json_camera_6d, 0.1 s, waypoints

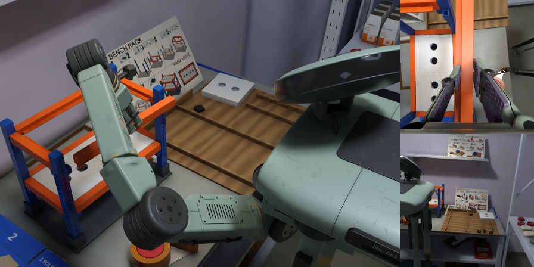R -182 -32 1121, 21 50 84, 78 43 -46, 22. Base. Camera 1043, 2 -78 -63
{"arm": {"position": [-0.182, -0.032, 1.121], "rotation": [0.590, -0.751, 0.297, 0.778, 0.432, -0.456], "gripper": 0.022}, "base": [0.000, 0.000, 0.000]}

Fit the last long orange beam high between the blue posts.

{"arm": {"position": [-0.191, -0.029, 1.118], "rotation": [0.535, -0.782, 0.320, 0.816, 0.381, -0.434], "gripper": 0.012}, "base": [0.001, 0.000, 0.000]}
